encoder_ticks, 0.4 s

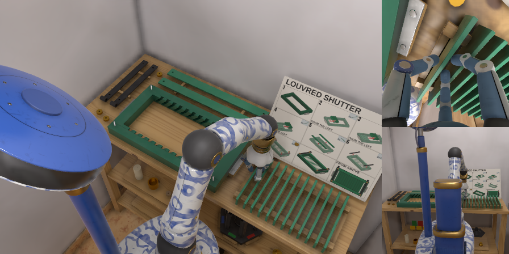R joints 0 16 -8 112 3 52 79, 461 -49 53, 0 0 -100, 3 -100 0, 24, tips 0 -20 147, 17 10 146, -17 10 146. Torso joints 459. Base. Camera -253 -302 1220, 50 37 -78, 57 -82 -3
2045,2226,1954,3325,2079,2642,2947,24,0,-20,147,17,10,146,-17,10,146,459,0,0,2048

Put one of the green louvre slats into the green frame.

2044,2226,1954,3327,2079,2640,2947,16,0,-15,147,13,8,146,-13,8,146,459,0,0,2048
